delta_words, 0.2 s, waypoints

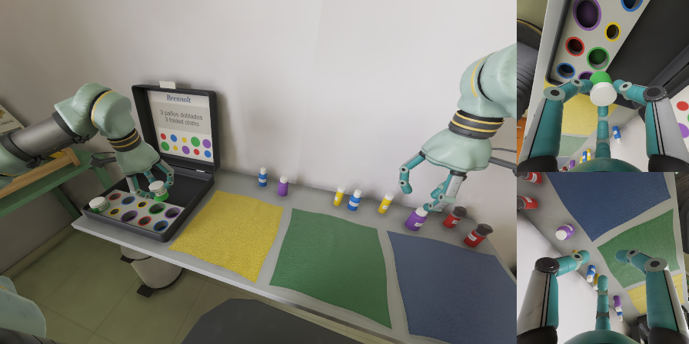R 362 295 316, 0 100 0, -98 0 -20, 45, tips 0 -31 147, 27 15 147, -27 15 147. L -285 361 424, 6 98 16, -67 -8 74, 35, tips 0 26 146, 22 -13 146, -22 -12 146. Base. Head 20 36. Camera 476, 0 59 81, 100 0 0

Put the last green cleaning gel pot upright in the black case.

R right 0t500500500i500500500m500500500 L left 26 down 28 near 5 tipaway 0 close 14t500489496i486508494m514508494
